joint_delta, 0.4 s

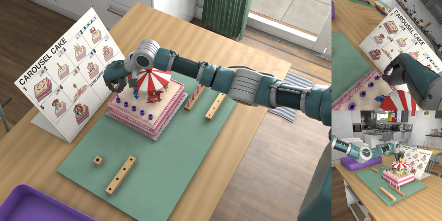R joints 57 12 -30 47 37 -58 -9, 773 -115 156, 6 2 -100, 94 34 6, 0, tips 15 39 124, 16 56 125, 6 44 66, -10 41 59, -22 41 53. Torso joints 786. Base. Camera 225 450 1143, 29 -48 -82, -86 -52 0

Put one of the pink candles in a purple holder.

R485502498514490520505501t500506498i500495499m500500500r500500501l500500500 B500500500
